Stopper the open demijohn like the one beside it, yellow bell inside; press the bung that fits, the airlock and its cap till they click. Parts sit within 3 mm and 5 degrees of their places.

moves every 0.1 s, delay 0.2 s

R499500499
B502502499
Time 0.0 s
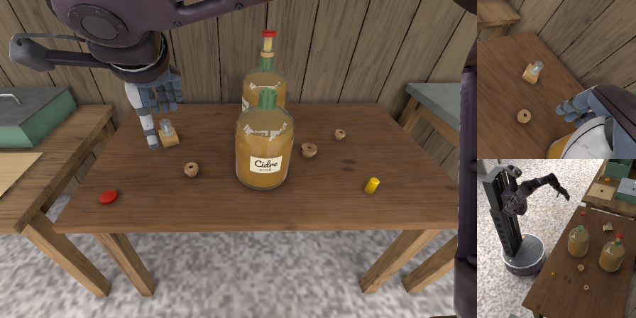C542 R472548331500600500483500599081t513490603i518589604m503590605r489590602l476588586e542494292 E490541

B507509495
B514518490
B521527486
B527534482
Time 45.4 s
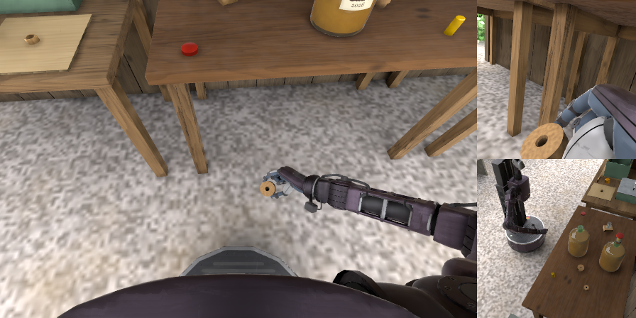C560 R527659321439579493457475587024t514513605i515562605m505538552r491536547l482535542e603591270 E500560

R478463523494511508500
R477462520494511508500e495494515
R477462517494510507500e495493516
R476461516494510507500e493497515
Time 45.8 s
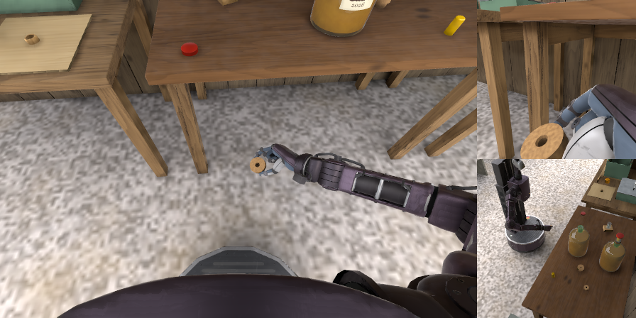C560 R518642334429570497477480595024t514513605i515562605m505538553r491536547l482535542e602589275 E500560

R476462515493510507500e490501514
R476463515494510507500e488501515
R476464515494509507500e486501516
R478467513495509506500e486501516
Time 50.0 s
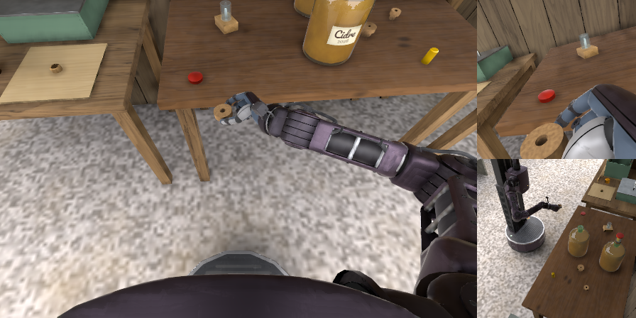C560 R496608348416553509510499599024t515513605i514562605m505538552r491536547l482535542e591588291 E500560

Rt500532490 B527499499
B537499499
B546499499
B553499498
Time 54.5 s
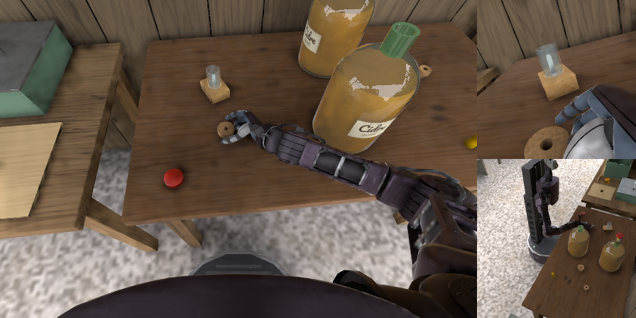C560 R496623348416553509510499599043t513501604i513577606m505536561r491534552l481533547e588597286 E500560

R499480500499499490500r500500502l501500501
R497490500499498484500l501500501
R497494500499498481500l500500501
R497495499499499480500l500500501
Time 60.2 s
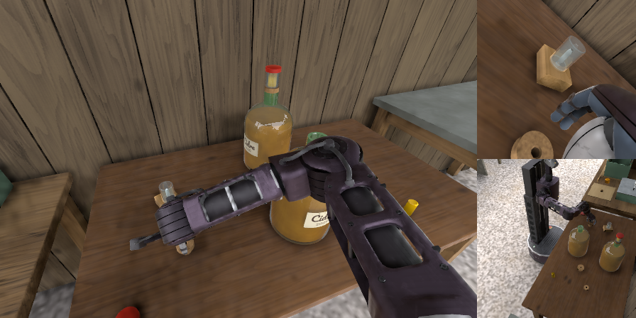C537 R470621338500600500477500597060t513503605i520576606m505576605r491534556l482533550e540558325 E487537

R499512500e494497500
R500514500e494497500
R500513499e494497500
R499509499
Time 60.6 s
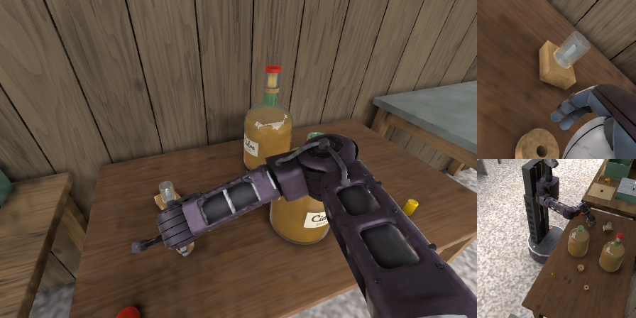C537 R470625338500600500477500597060t513503605i520576606m505576605r491534556l482533550e539557325 E487537

R499505499
hold
hold
Rt500502500i500496500m500495500
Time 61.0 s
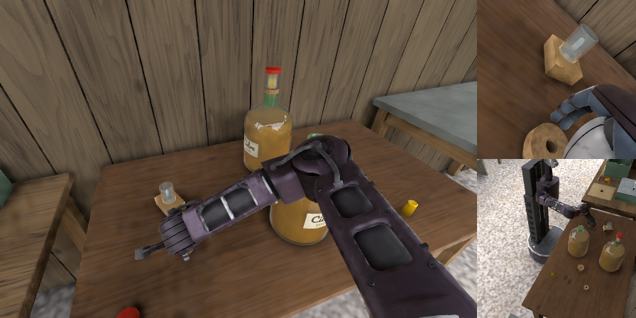C537 R470629338500600500477500597060t513503605i520576606m505576605r491534556l482533550e537557325 E487537

hold
Rt500502500i500496500m500495500
Rt500503500i500496500m500495500
Ri500496500m500495500
Ri500496500m500495500
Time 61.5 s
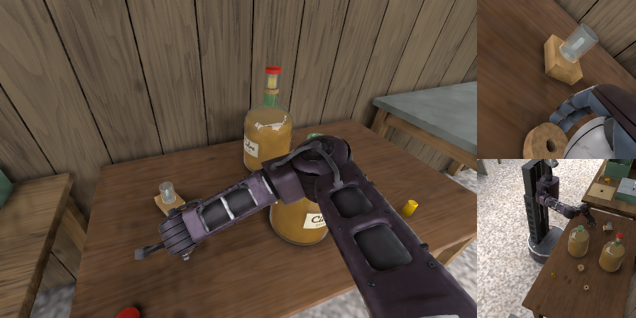C537 R470629338500600500477500597054t513504605i520572606m505571605r491534556l482533550e537557325 E487537

Rt500503500i500496500m500495500
Ri500495500m500495500
Rt500503500i500495500m500495500
Rt500503500i500494500m500495500
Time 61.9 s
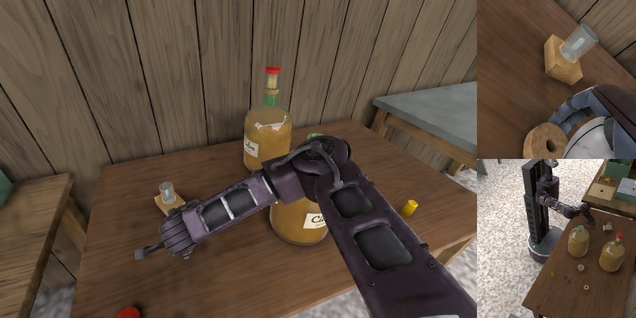C537 R470629338500600500477500597046t513507605i520567606m505565605r491534556l482533550e537557325 E487537

Rt500499500i500494500m500499500
Rt500501500i500499500m500499500
Rt500513499i499495499m500495498r500500498l500500499
Rt502526495i499490497m500489496l500500498
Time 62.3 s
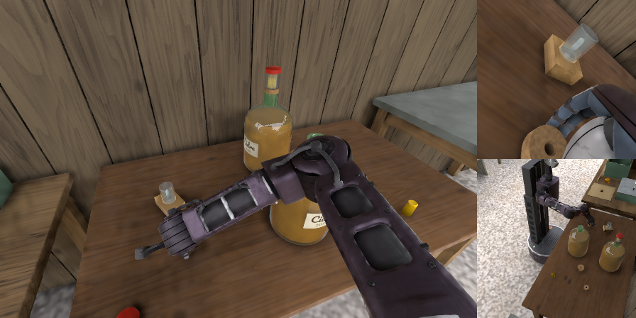C537 R470629338500600500477500597041t513508605i520561606m505561606r491534556l482533550e537557325 E487537

Rt502532492i499486496m500486494r500500497l501500498
Rl501500498
Rt502531492i498483496m499483494r500500498l501500498
Rr500500498
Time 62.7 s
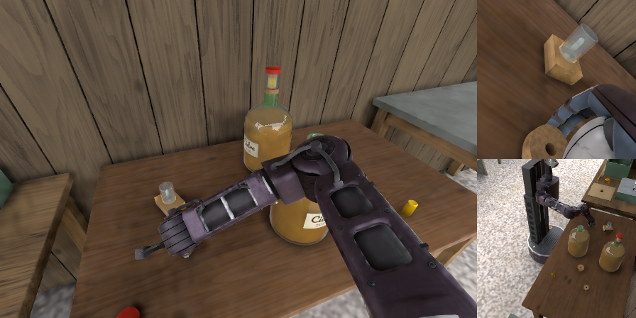C537 R470629338500600500477500597037t513511605i520561605m505560605r492534554l482533549e537557325 E487537

Rr500500498l500500498
hold
R500497499t503532491r500500498l500500498
R500492499
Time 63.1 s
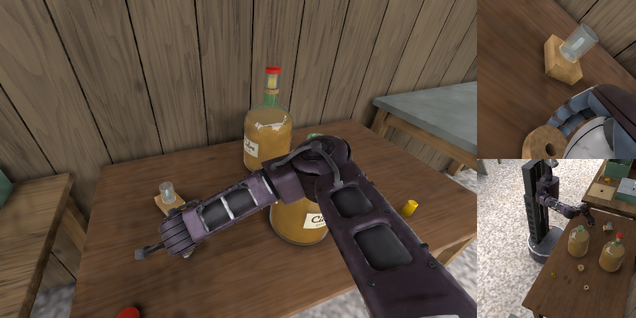C537 R470629338500600500477500597037t513511605i520560606m505559605r492534551l482533546e537557325 E487537

R501483500e498475499
R504473501500499500500i498484495r500501498l500501499e500464497
R510463502500498500500e512462496
R519457504500497500500
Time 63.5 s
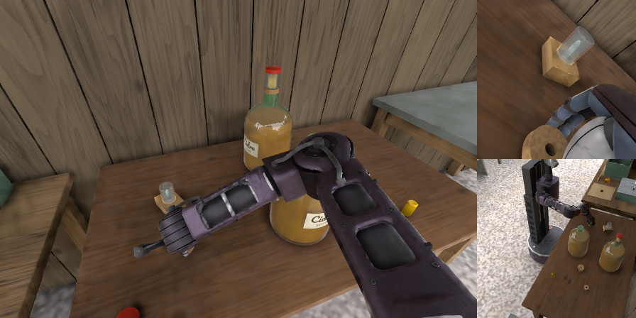C537 R470626338500600500477500597036t513511605i520560606m505559605r492534550l482533545e537554324 E487537

R526453506500496500500
R529454507500496499500
R531454508500496499500r500501499l500501499
R533454508500496500500e543474482
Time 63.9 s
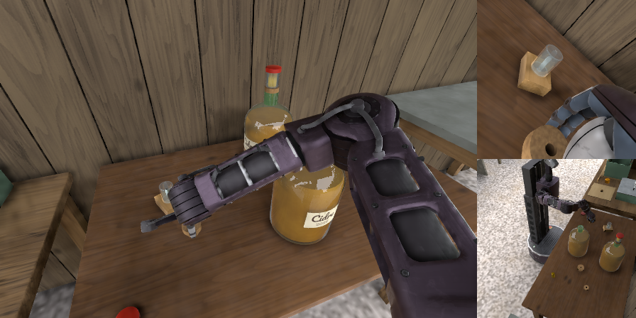C537 R477609340500600500473500596036t513510605i520560605m505559605r492535548l482534544e547538322 E487537

R534456508500496500500
R534457509500496499500
R534458509500496499500
R535457510500496500500
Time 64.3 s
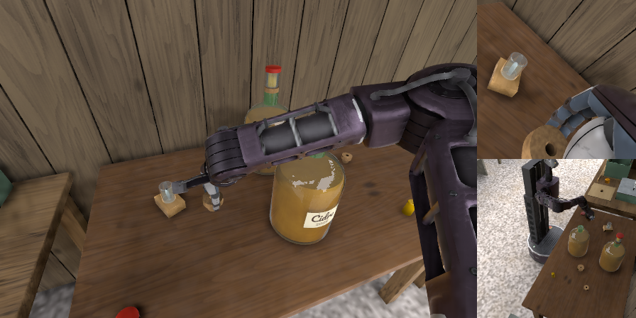C537 R491590344500600500468499595036t513510605i520560605m505559605r492535547l482535543e565528315 E487537

R536459510500497500500
R537459511500497499500
R537459511500496499500e526496479
R537460511e522497480
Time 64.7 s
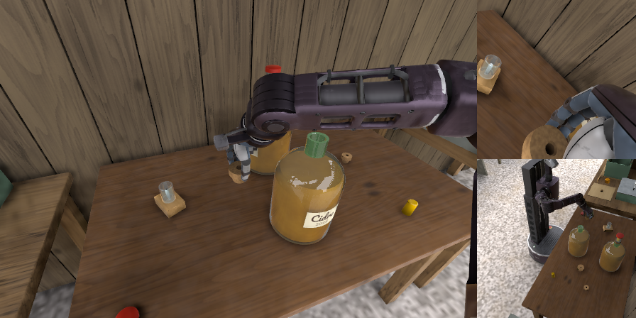C537 R506573348499600500462499593036t513510605i520560605m505559605r492535547l482535543e580525306 E487537

R537461511500497500500e518499483
R538461512500497500500e514497484
R539462512500497499500e510492485
R539463513e507488484
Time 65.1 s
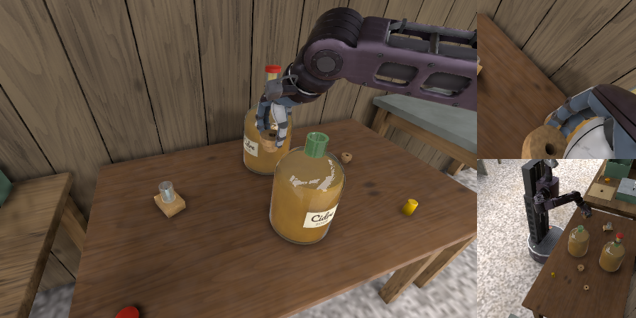C537 R522556353500600500458500591036t513510605i520560605m505559605r492535547l482535543e589524298 E487537

R537468512e504490489
R532475512e501492492
R526487510500499499500e502496494
R519501507500497500500e505503496
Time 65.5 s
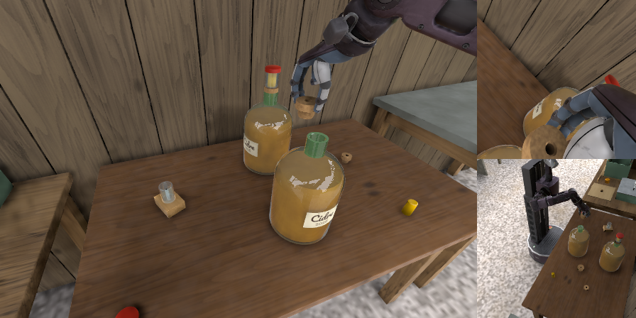C537 R538541358500600500456500590036t513510605i520560605m505559605r492535547l482535543e592520292 E487537

R511511503500497500500
R505514501
R500510499
hold
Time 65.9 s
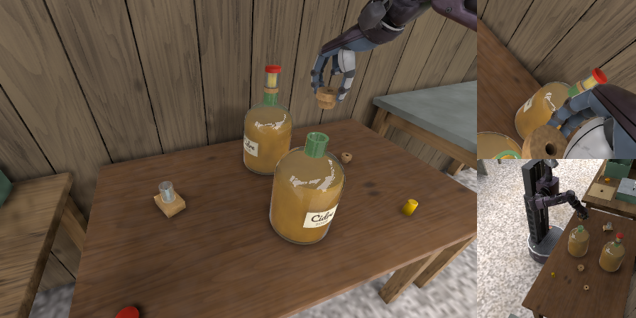C537 R547540362500600500453500588036t513510605i520560605m505559605r492535547l482535543e594521291 E487537

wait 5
R499499499
hold
Rt501532491r499501499
hold
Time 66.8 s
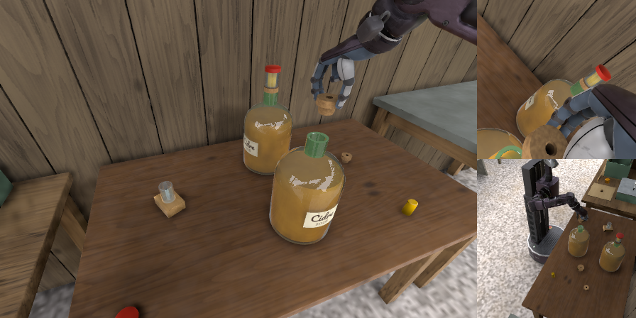C537 R547543362500600500453500588036t513510605i520560605m505559605r492535547l482535543e595522291 E487537

hold
R499504500
R498509500
R498518500
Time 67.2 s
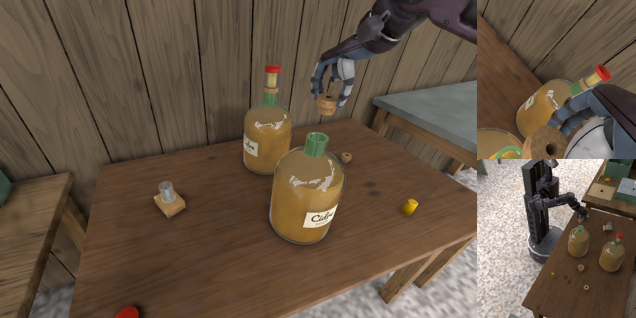C537 R547543362500600500453500588036t512510604i520559605m505559605r491536547l482535543e595522291 E487537

R498524501
R498525501
R499522501t503532492i497484495
R499518500
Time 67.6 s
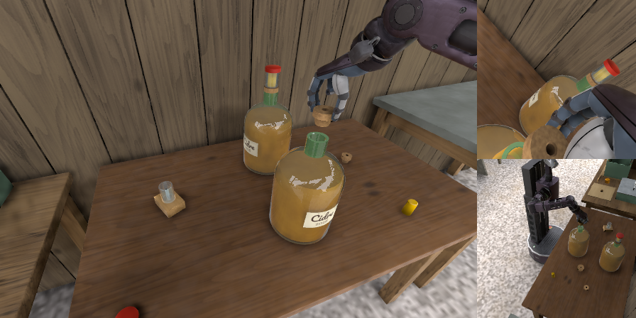C537 R547551362500600500453500588036t512510604i520559605m505559605r491536547l482535543e596525291 E487537

R499515499
R499513499
R499512499e502502499
R499510500
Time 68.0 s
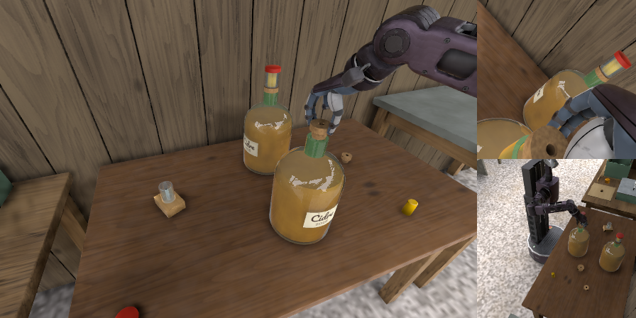C537 R547558362500600500453500588037t512510604i519559605m504559605r491536547l482535543e598529291 E487537

R499507499
R499505499
hold
hold
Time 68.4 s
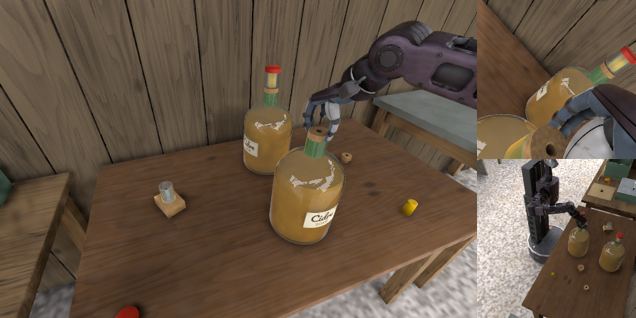C537 R547562363500600500453500588037t513510605i519559605m504559605r491536547l482535543e599530291 E487537

Rt501517498i499492498m501492498
Rt501500500i500499500m500499500
Rt500498500i500502500m500502500
Rt500496500i500504500m499504500
Rt499493500i500512500m500513500r500500501l500500501
Rt499495500i500511500r500498505l501498503
Rt499500500r500499504l500499503
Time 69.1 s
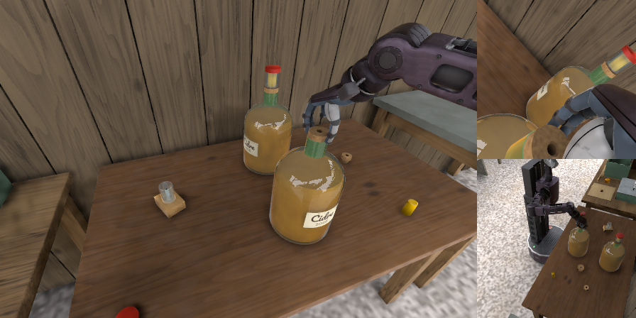C537 R547562362500600500453500588042t513507605i519562605m504561605r491536547l482535543e599530291 E487537

Rt500503500i500502500m501502500r500499506l501498505
R500496499t500504500
R500491498r500499504l501499503
R500487497r500500502
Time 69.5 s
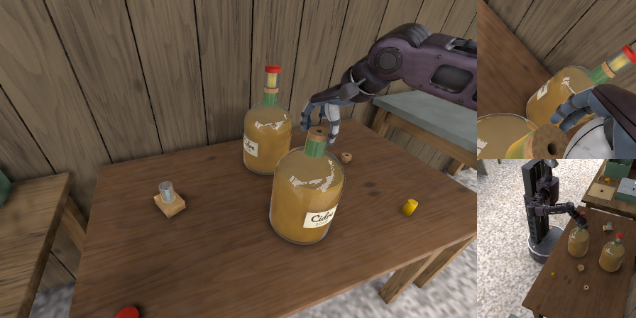C537 R547562362500600500453500588056t512504605i519572605m505572605r491535551l482534546e599530291 E487537

R500486496i501500500r500500501l500500501
R501489497
R500494498
hold
